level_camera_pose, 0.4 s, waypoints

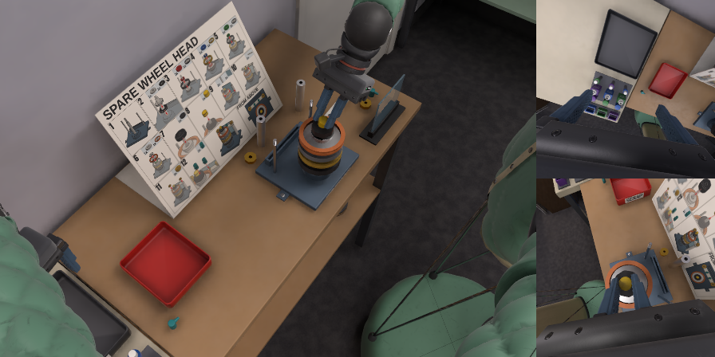R 109 844 683, -35 86 -37, -73 0 68, 21. L -331 717 251, 0 100 0, 47 0 88, 110. Camera 1903, -1 84 54, 100 1 0
R527711421465586463427500568021 L417679313500600500547500588110

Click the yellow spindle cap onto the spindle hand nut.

R527711421466587464427500568036
